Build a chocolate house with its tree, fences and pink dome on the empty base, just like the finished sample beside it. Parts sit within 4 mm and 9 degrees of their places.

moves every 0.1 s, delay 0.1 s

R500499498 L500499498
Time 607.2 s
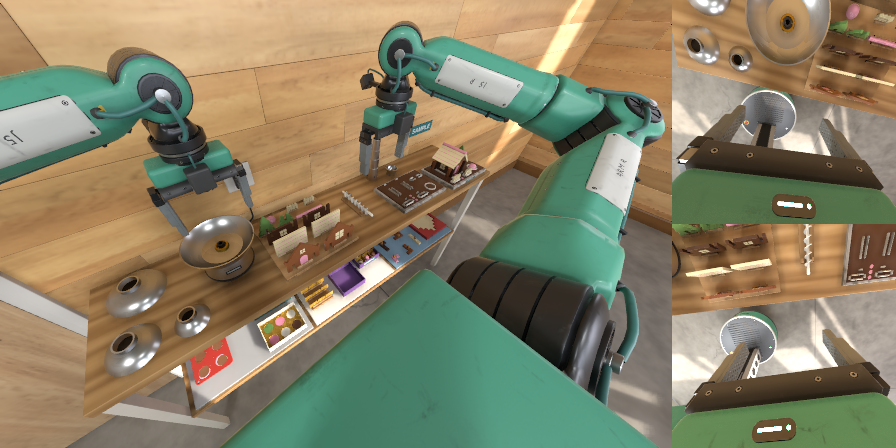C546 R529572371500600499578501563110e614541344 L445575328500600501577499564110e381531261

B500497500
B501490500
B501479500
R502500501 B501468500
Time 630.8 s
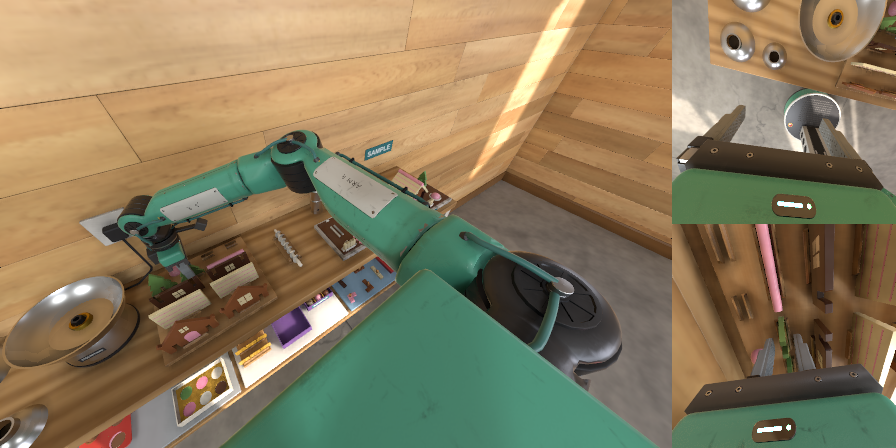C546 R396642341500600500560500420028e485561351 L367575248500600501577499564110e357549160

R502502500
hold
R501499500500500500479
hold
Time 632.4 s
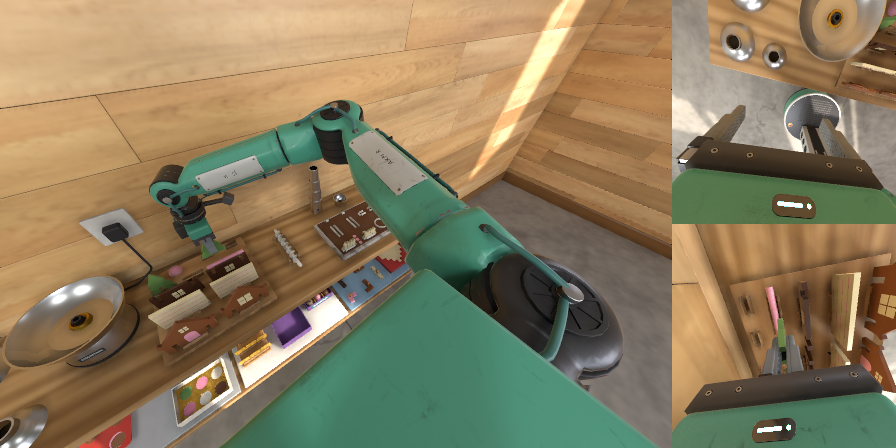C546 R417628352500600500560500420008e507549364 L367575248500600501577499564110e357549160

R549502525e546497514
R549503525500500500500e547500512
R549503525e545499509
R549502525
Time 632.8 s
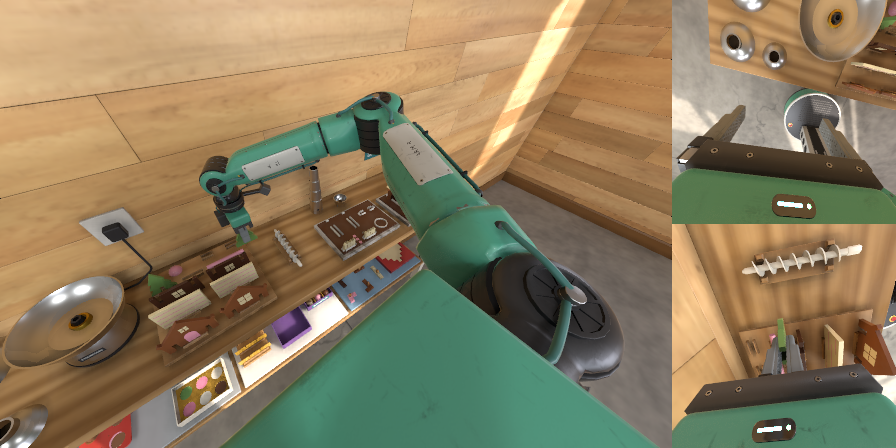C546 R438628363500600500560500420008e527548370 L367575248500600501577499564110e357549160

R549502525
R549503524500501500500
R549503524
R548502525
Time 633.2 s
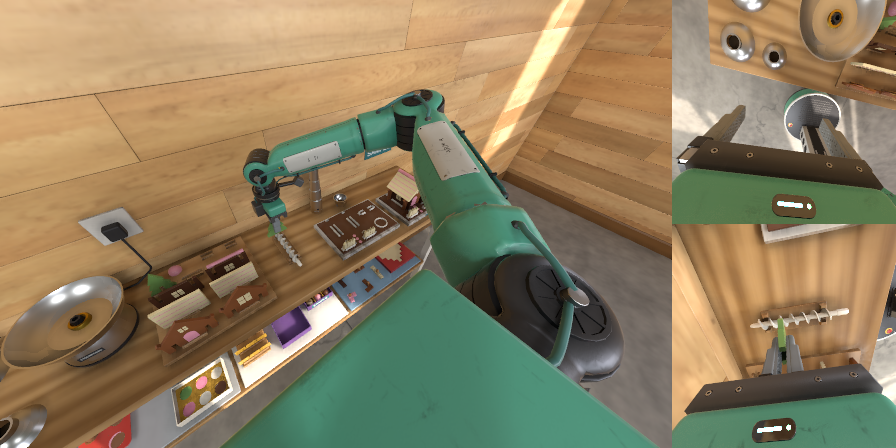C546 R461630374499600500559500419008e553548372 L366574248500600501577499564110e357549160

R548502525e540502496
R548502525e539500494
R549502524
R549502524500501499500
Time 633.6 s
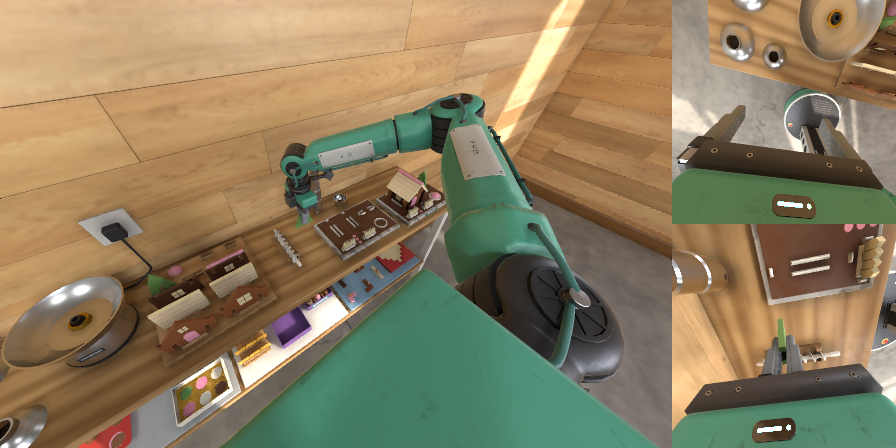C546 R478631384499600500559500419008e567549371 L366575248500600501577499564110e357549160

R549503525
R548503525
R548503524
R548502524e530504487
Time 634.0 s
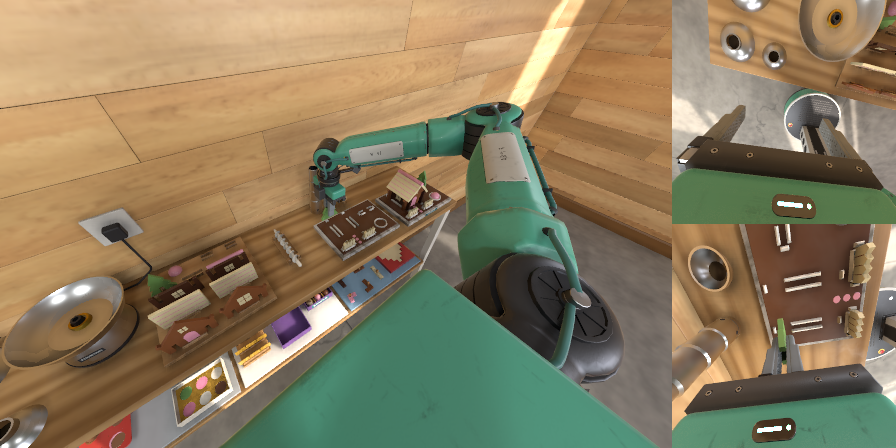C546 R499633394500600500558500419008e584552366 L366575248500600501577499564110e357549160

R548503525e527502487
R548504524
R546505523500501500500
R536506518
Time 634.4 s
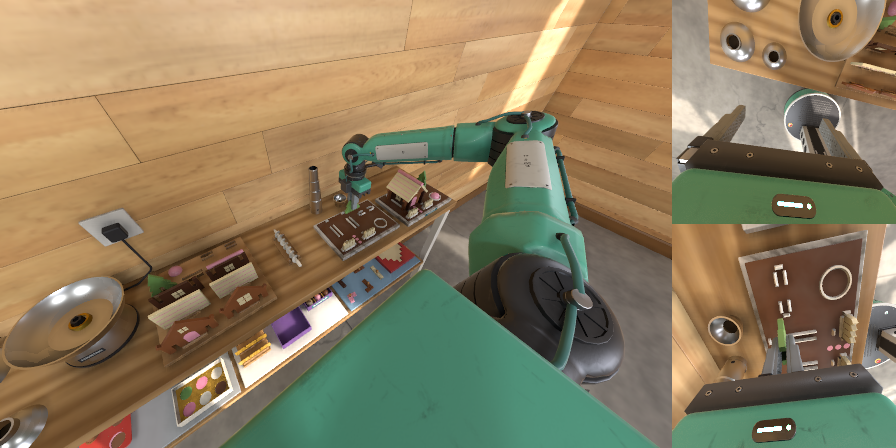C546 R520635405500600499558499419008e597554360 L366575248500600501577499564110e357549160

R525507512
R512504506
R504500502
R500498500501500500500
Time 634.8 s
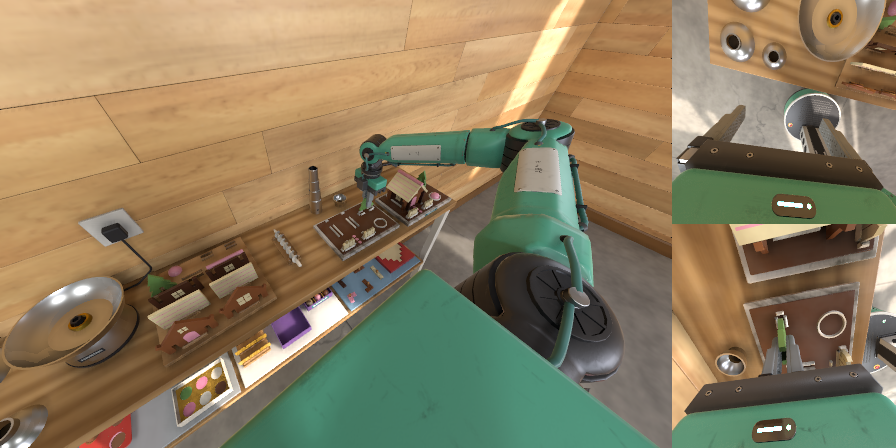C546 R531638411500600499558499418008e602556357 L366575248500600501577500564110e356549160

hold
hold
hold
hold
R499499498
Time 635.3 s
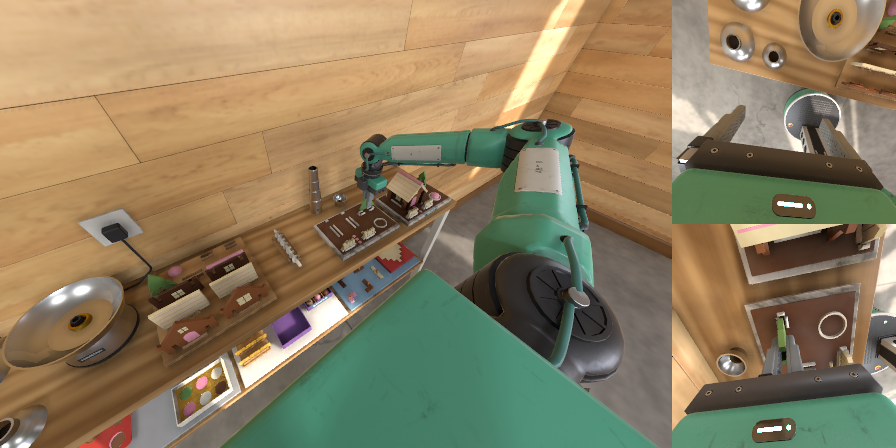C546 R531638411500600500558500418008e602556357 L366575248500600501577500564110e357549160

hold
hold
hold
R500503498
R499507497
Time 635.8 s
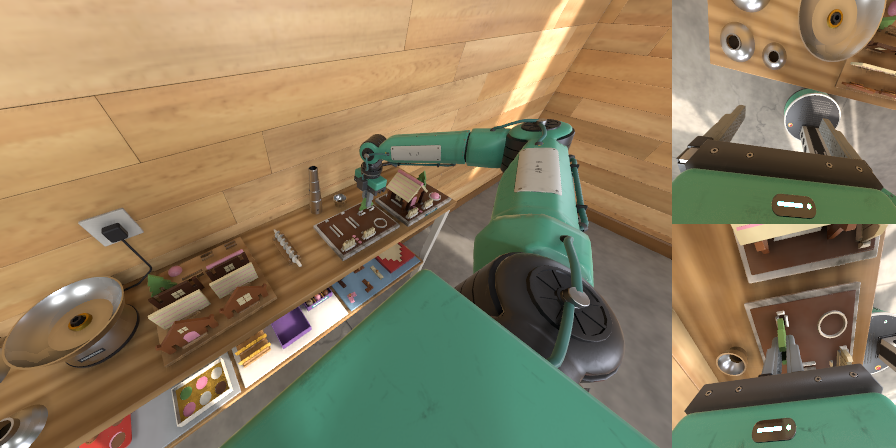C546 R531638411500600500558500418008e602556357 L366575248500600501577500564110e357549160

R500509498
R500508499
R501505499
R500503498500500500512
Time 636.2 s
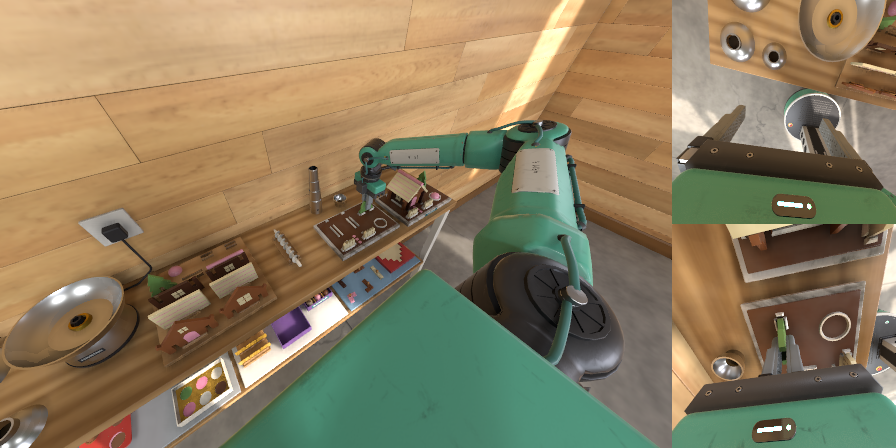C546 R531641411500600500558500418008e601557357 L366575248500600501577500564110e357549160

hold
hold
hold
R500496500
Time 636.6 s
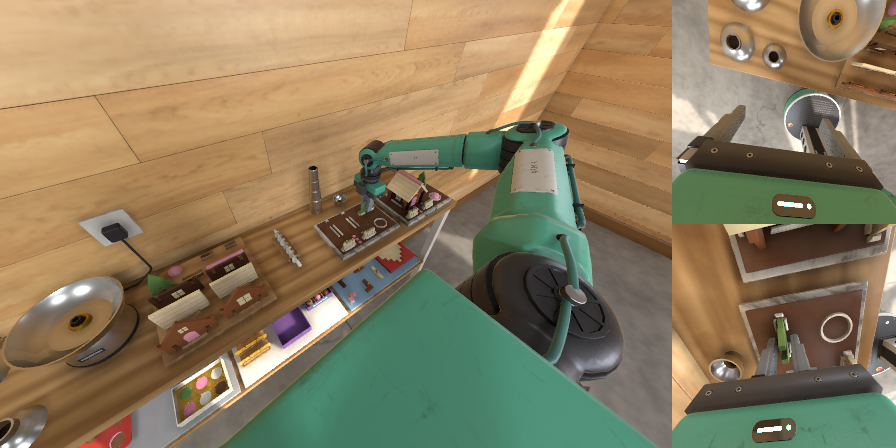C546 R531642410500600500558500418020e601557357 L366575248500600501577499564110e357549160

R500485500
R498474498
R487468491e497489501
R474470484e490490506
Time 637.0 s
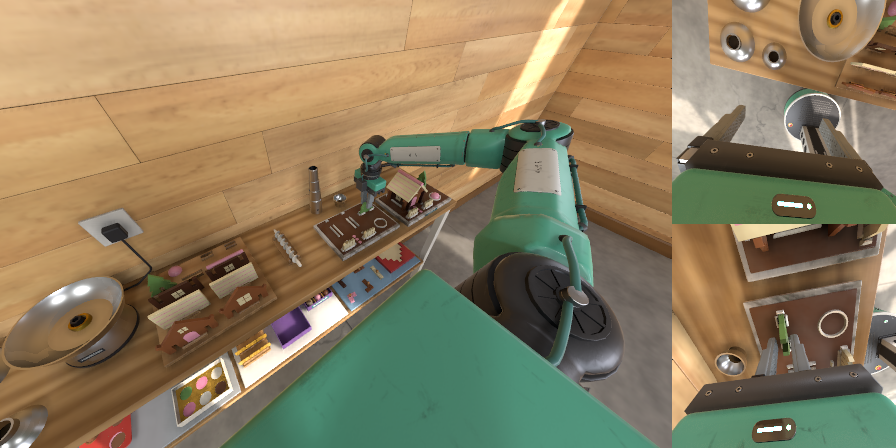C546 R530635410500600500557500418020e602554357 L366575248500600500577500564110e357550160

R462477479e481491511
R455487474500499499508e475491514
R451492472
R451493472
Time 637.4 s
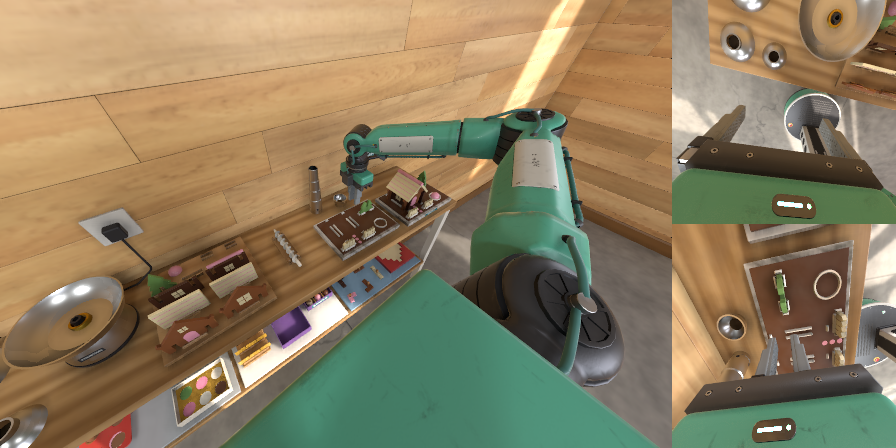C546 R513627401501600500558500419027e592550362 L366575248500600500577500564110e357549160

R452495472
R452495472e463491514
R451495472e458492514
R451496472e458492512
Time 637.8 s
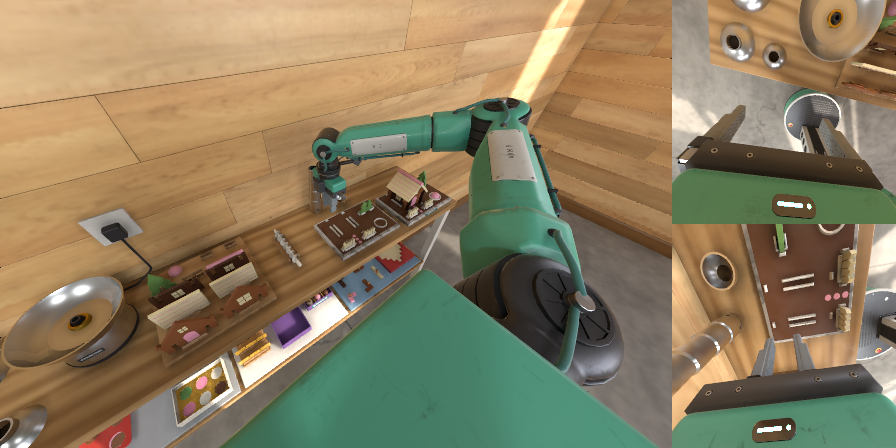C546 R494625391501600500558500419028e581548367 L366574248500600500577500564110e357549160

R451498472
R451497473
R452497473500499501500
R452498472e451497504
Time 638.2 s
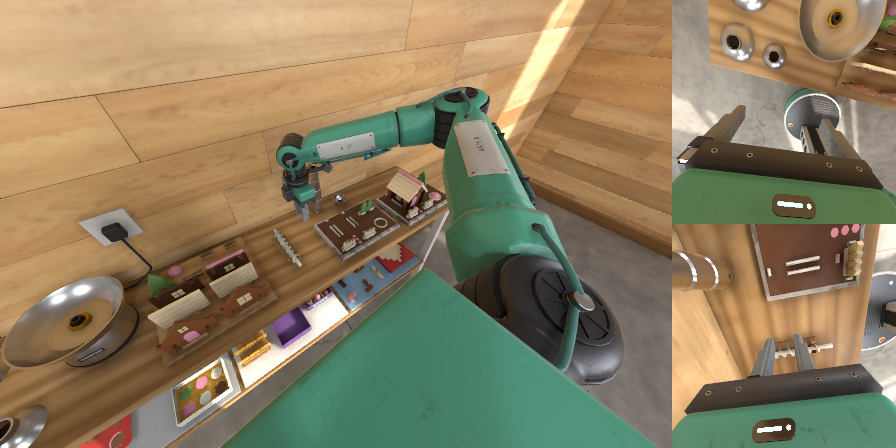C546 R470623378501600500558500419028e557546372 L366575248500600501577500564110e357549160

R452498472e448495501
R451497472
R452498473
R452498473
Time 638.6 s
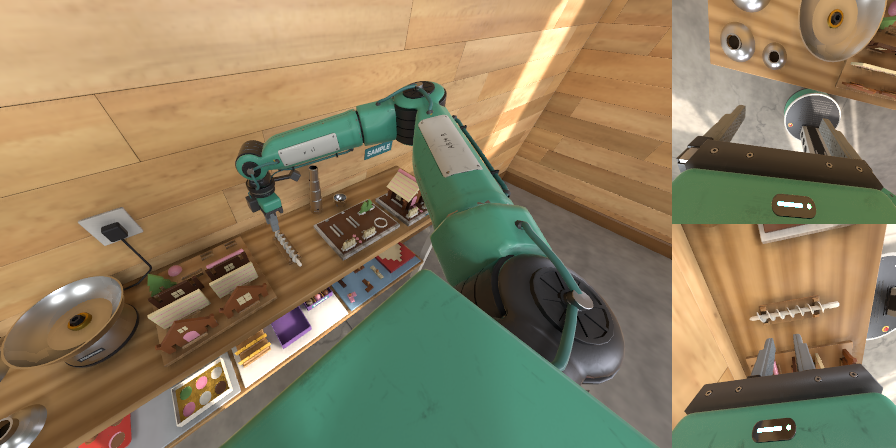C546 R449623367501600501559500419028e536544371 L366574248500600501577499564110e357549160

R452498473
R452498473
R452498473499499501500e448502485
R452498473
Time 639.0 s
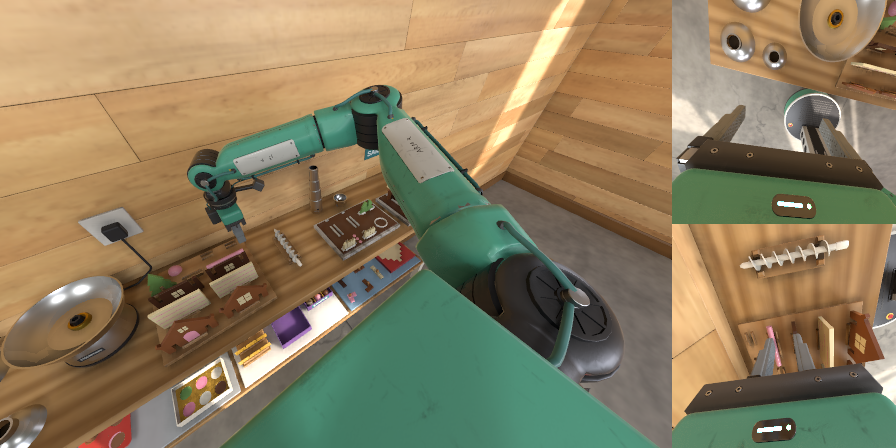C546 R431622357501600501559500419028e520545368 L366574248500600501577499564110e357549160

R452499473
R452499473
R452499473
R452499473
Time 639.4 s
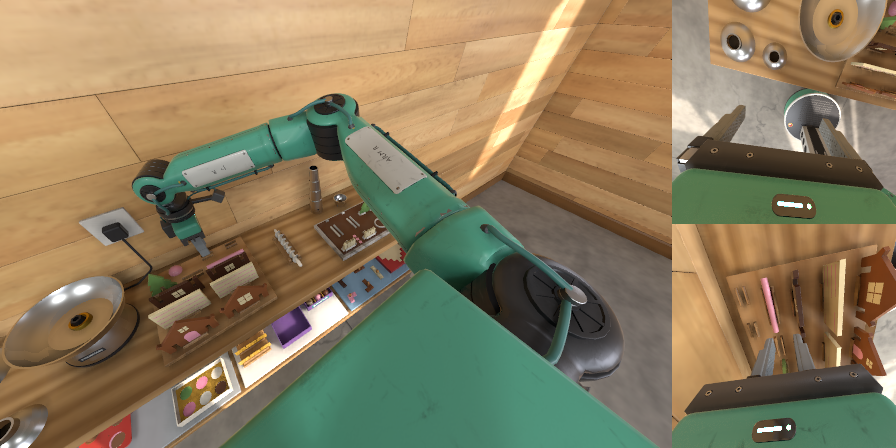C546 R409622345501600500560499420028e499547360 L367575248500600501577499564110e357549160

R453500473
R454500474
R463502479
R475503485
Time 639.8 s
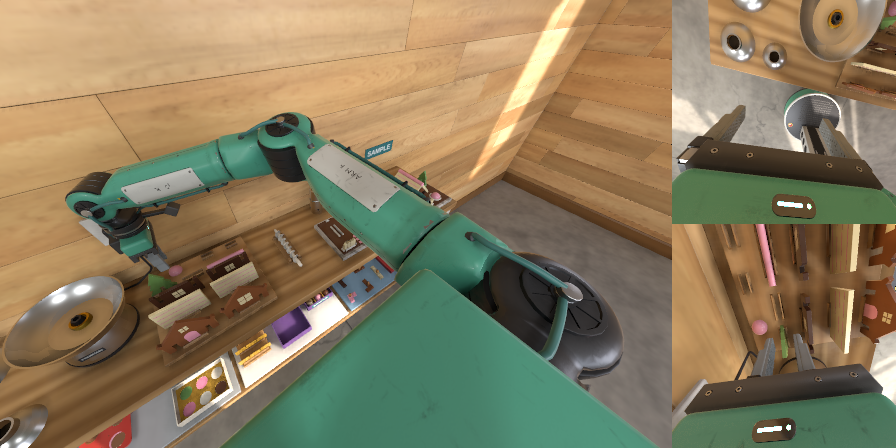C545 R389622334500600500560499420028e479551346 L367575248500600501577499564110e357549160

R488502493
hold
hold
hold
